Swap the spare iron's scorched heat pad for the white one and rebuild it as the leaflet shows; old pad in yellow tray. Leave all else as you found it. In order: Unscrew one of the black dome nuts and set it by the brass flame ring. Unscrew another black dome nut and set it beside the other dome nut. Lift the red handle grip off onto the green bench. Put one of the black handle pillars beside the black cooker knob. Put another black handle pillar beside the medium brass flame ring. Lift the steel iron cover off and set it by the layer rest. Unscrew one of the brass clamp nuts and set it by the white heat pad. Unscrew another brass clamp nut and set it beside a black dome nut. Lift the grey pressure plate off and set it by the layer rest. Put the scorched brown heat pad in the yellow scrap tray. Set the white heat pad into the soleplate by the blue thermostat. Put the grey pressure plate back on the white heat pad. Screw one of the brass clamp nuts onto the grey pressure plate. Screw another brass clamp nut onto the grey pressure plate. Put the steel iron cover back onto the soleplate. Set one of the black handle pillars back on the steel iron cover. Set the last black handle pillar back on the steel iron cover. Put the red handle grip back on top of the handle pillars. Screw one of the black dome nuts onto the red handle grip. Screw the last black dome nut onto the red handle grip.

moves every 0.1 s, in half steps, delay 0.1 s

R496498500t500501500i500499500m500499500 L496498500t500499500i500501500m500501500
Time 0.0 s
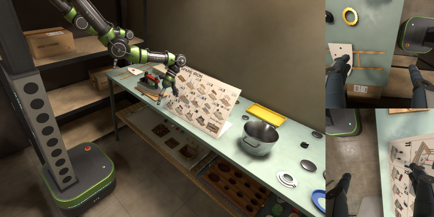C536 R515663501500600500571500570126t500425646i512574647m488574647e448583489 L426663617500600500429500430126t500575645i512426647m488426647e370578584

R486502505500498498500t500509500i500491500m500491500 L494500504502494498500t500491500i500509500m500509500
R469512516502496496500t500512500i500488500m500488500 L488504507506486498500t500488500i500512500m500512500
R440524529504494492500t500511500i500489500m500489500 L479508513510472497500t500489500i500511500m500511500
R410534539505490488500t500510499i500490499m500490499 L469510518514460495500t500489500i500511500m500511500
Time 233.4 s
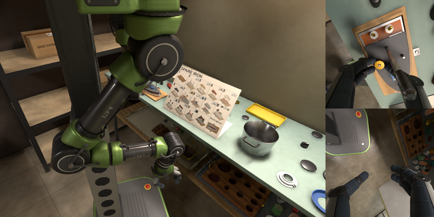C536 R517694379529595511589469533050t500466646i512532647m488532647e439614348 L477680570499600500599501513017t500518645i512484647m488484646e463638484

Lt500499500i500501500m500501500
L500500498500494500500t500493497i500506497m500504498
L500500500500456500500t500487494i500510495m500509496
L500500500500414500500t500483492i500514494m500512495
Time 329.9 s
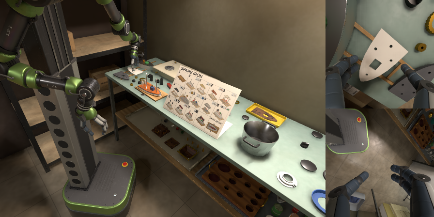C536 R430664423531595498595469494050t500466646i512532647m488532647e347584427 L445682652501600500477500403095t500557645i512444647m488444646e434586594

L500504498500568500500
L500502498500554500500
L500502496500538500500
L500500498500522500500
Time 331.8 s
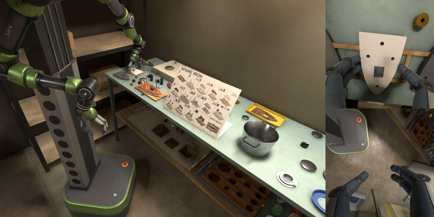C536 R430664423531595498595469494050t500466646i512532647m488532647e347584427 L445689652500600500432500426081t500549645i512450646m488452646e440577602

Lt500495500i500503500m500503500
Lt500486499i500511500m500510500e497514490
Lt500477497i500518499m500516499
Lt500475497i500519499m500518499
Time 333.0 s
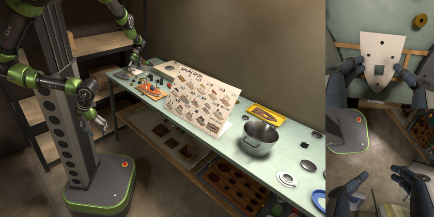C536 R430664422531595498595469494050t500466646i512532647m488532647e347584427 L445688652500600500432500426064t500539644i512458646m488460646e439579600

L500482496t500482497i500515498m500515498
L500478496t500481496i500516498m500516498
L498482496
L498490496t500480496i500517498m500517498
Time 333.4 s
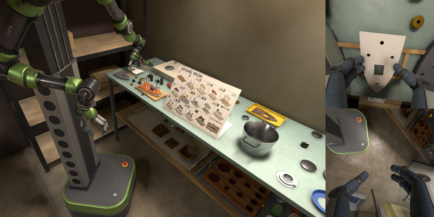C536 R430664423531595498595469494050t500466646i512532647m488532647e347584427 L445685652500600500432500426064t500539645i512457646m488459647e438586593

hold
hold
hold
hold
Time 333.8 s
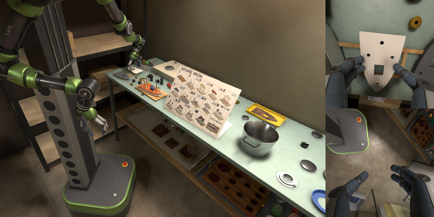C536 R430664423531595498595469494050t500466646i512532647m488532647e347584427 L445685652500600500432500426063t500539645i512457646m488459647e437586593

L500482498500498502500
L500470498500492502500
L500470498500472500500
L500480498500448500500
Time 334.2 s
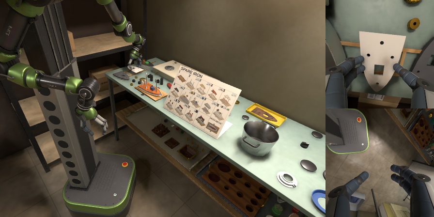C536 R430664423531595498595469494050t500466646i512532647m488532647e347584427 L445682652500600500437500423063t500539645i512457646m488459647e437588591

L498488498500432500500
L500490498500424500500
L498490498500420498500
L500490498500420498500
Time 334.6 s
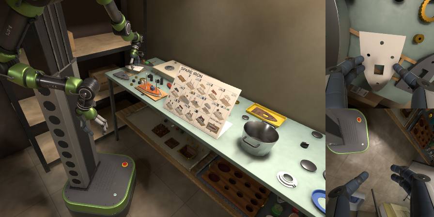C536 R430664423531595498595469494050t500466646i512532647m488532647e347584427 L445680652499600500475500403063t500539645i512457646m488459647e434587593

L498490496500420498500
L500490496498420500500
L498490498500420500500
L500492498500420500500
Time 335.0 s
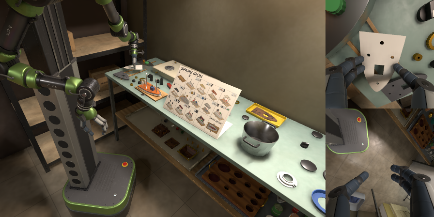C536 R430664423531595498595469494050t500466646i512532647m488532647e347584427 L445678652500600500524500403063t500539645i512457646m488460647e430589591

L498492498500420498500
L500492498500420498500
L500490498500422498500
L500492496500422500500
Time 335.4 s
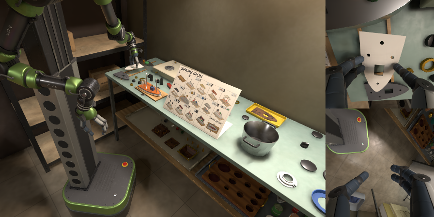C536 R430664423531595498595469494050t500466646i512532647m488532647e347584427 L445677652500600500566500425063t500539645i512457646m488460647e426594584

L500490498500420500500
L498492498500420500500
L498492498500422500500
L500490496500426500500
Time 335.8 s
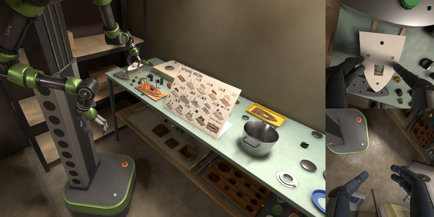C536 R430664423531595498595469494050t500466646i512532647m488532647e347584427 L445676652500600499593500464063t500539645i512457646m488460647e424599575

L502478494500436500500
L507460486502448500500
L520434469502462500500
L533414448502472500500
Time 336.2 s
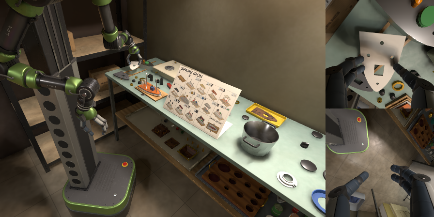C536 R430664423531595498595469494050t500466646i512532647m488532647e347584427 L446670650500600500600500498063t500539645i512457646m488460647e423603565

L546404428500478500500
L550402416500480500500
L555406411500480500500
L555410409500478500500
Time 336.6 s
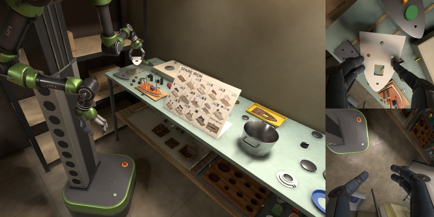C536 R430664423531595498595469494050t500466646i512532647m488532647e347584427 L455653637500600501599500511063t500539645i512457646m488460647e424607550

L557414407498478498500
L557416407498478498500
L557422409498478500500
L552428415500478500500
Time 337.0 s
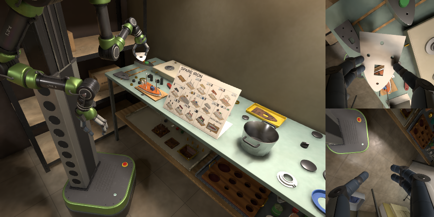C536 R430664423531595498595469494050t500466646i512532647m488532647e347584427 L465639621500600500597500525063t500539645i512457646m488460647e423609538

L542444432500482500500
L529462451500488500500
L515480475498494500500
hold
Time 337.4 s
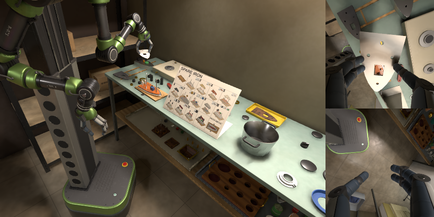C536 R430664422531595498595469494050t500466646i512532647m488532647e347584427 L471631612500600501594500533063t500539645i512457646m488460647e421609533

hold
hold
hold
L500498498
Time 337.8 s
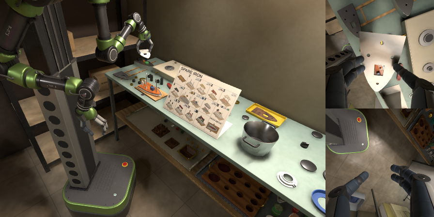C536 R430664422531595498595469494050t500466646i512532647m488532647e347584427 L471631611500600500594500533063t500539645i512457646m488460647e422609533

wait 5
L500500500
L500502500
hold
hold
hold
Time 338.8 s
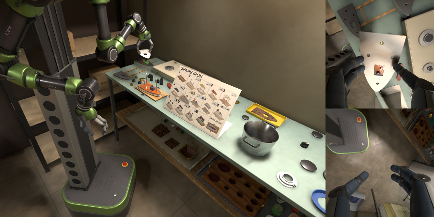C536 R430664422531595498595469494050t500466646i512532647m488532647e347584427 L471631612500600500594500533063t500539645i512457646m488460647e422609534

hold
B503495504
B509488511
B516479519
B523470526
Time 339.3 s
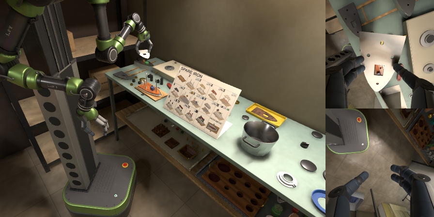C536 R434664420531595498595469497050t500466646i512532647m488532647e351584421 L469631610500600499593500536063t500539645i512457646m488460647e423609529

B528462532
B533456538
B537452543
B540449546
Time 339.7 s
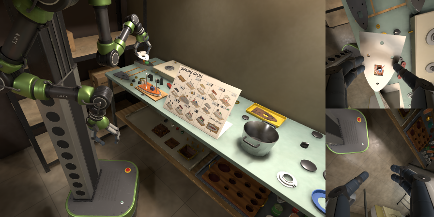C536 R450664406531595502595469505050t500466646i512532647m488532647e364584405 L468631599500600500590500544063t500539645i512457646m488460647e427609517

B542448548
B542447548
B541447548
B539449545
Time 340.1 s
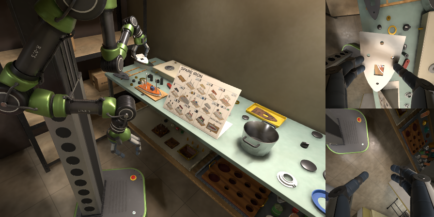C536 R480664389530595506593469521050t500466646i512532647m488532647e398584370 L466631582500600500581500558063t500539645i512457646m488460647e440609494

B537453542
B533459537
B527465532
B521472525
